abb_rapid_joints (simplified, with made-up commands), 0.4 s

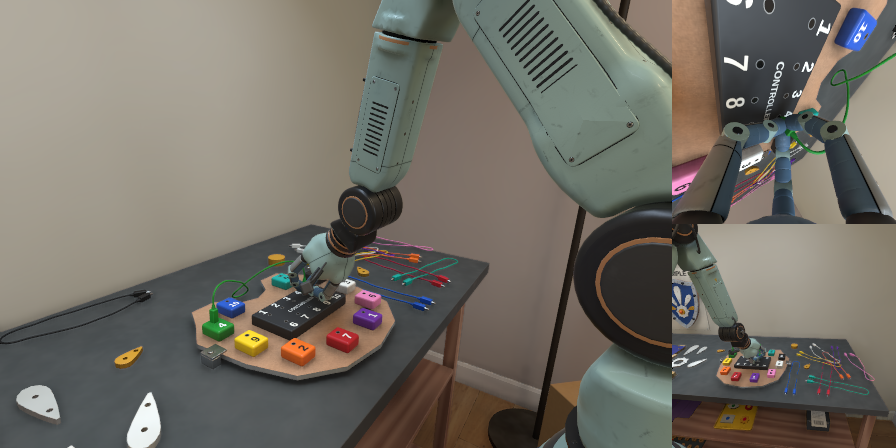R joints 19 21 132 -9 -24 9, 459 -162 820, 62 -19 -76, 73 -22 65, 2, tips 0 -6 143, 10 4 144, -10 4 144. Torso joints 189. Base. Camera 32 391 1143, 53 -80 -27, -83 -56 3
MoveAbsJ [18.6,21.4,132.3,-8.6,-24.3,8.9], v10, fine, tool0;
g_MoveTo 2.3;
Set_thumb [0.0,-5.5,143.5];
Set_index [10.1,3.9,144.2];
Set_middle [-10.3,4.1,144.1];
Set_torso [188.6];
Set_base [0.0,0.0,0.0];

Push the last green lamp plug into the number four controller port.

MoveAbsJ [18.7,21.6,132.5,-8.8,-24.3,9.0], v10, fine, tool0;
g_MoveTo 16.9;
Set_thumb [0.0,2.5,138.5];
Set_index [-22.9,-6.3,118.2];
Set_middle [22.7,-5.9,118.1];
Set_base [-0.1,-0.2,0.0];
